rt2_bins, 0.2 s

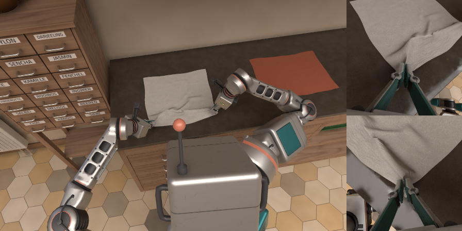R 357 -487 33, 30 4 -95, 14 -99 0, 6. L 558 -260 33, 2 -66 -75, -100 -3 0, 2. Camera 127 122 942, 34 -43 -83, -81 -58 -3

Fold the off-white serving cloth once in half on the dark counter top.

0 137 117 158 132 106 136 241 126 128 158 122 128 135 249
